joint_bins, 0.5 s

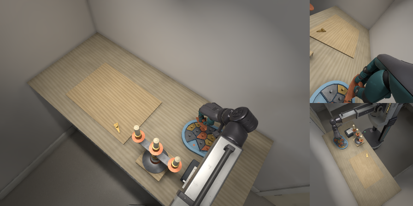R joints -9 97 182 36 -85 -71, 700 220 220, 0 1 -100, 16 99 1, 6, tips 15 35 122, 24 54 121, 6 57 123, -8 30 72, -18 32 65. Torso joints 695. Base. Camera 312 130 971, 34 35 -87, 73 -68 1

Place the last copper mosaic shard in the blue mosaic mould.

134 95 125 134 130 73 0 128 128 128 128 128 128 128 128 128 128 128 128 128 128 128 128 128 128 128
